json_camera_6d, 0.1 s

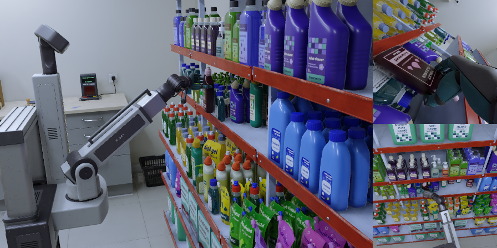R 103 -196 1894, 94 2 34, -32 -24 92, 76, tips 16 8 123, 22 99 121, 5 99 123, -12 98 119, -28 101 98. Base. Camera 832, -4 -96 -27
{"arm": {"position": [0.103, -0.196, 1.894], "rotation": [-0.101, 0.970, 0.221, -0.322, -0.242, 0.915], "gripper": 0.076, "thumb": [0.016, 0.008, 0.123], "index": [0.022, 0.099, 0.121], "middle": [0.005, 0.099, 0.123], "ring": [-0.012, 0.098, 0.119], "little": [-0.028, 0.101, 0.098]}, "base": [0.000, 0.000, 0.000]}

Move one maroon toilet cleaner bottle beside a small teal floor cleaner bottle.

{"arm": {"position": [0.115, -0.207, 1.928], "rotation": [-0.098, 0.970, 0.224, -0.325, -0.244, 0.914], "gripper": 0.061, "thumb": [0.012, 0.039, 0.117], "index": [0.022, 0.087, 0.123], "middle": [0.005, 0.086, 0.123], "ring": [-0.012, 0.092, 0.120], "little": [-0.028, 0.103, 0.097]}, "base": [0.000, 0.000, 0.000]}
